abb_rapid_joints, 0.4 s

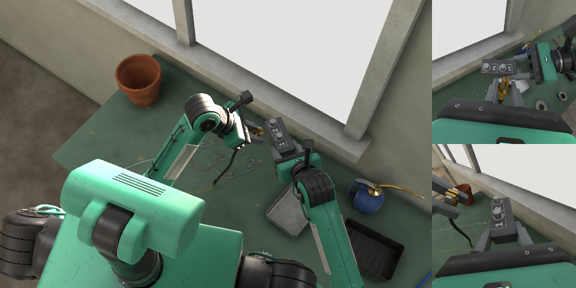R joints -1 32 -9 133 -144 60 2, 529 -209 244, 75 44 -49, 50 -87 0, 50. L joints 31 -11 -33 112 28 -102 165, 516 -135 311, 27 -62 -74, -92 -38 -1, 25. Torso joints 802. Base. Camera -120 -200 1409, 47 13 -87, 21 -98 -4
T_ROB_R: MoveAbsJ [-0.6,32.3,-8.7,133.1,-144.5,60.2,2.0], vmax, fine, tool0;
T_ROB_R: g_MoveTo 49.8;
T_ROB_L: MoveAbsJ [30.6,-11.1,-33.5,111.9,28.0,-101.7,165.5], vmax, fine, tool0;
T_ROB_L: g_MoveTo 24.5;
Set_torso [802.4];
Set_base [0.0,0.0,0.0];

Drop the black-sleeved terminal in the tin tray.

T_ROB_R: MoveAbsJ [-15.8,41.3,7.6,137.0,-133.6,53.1,-0.1], vmax, fine, tool0;
T_ROB_R: g_MoveTo 40.0;
T_ROB_L: MoveAbsJ [31.5,-10.6,-43.6,108.5,32.8,-104.2,165.1], vmax, fine, tool0;
T_ROB_L: g_MoveTo 0.1;
Set_torso [803.3];
Set_base [0.0,0.2,0.0];
